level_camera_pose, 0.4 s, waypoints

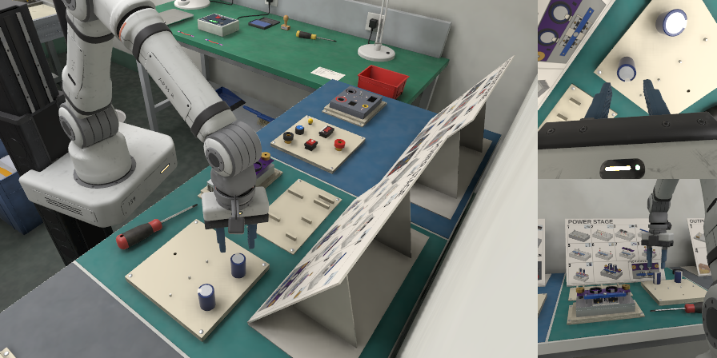R -47 577 486, 0 100 1, -98 0 -19, 44. Camera 671, 2 65 76, 100 -3 0
R488644372500600501402500481044

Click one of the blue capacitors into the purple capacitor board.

R489646368499600501403499476044
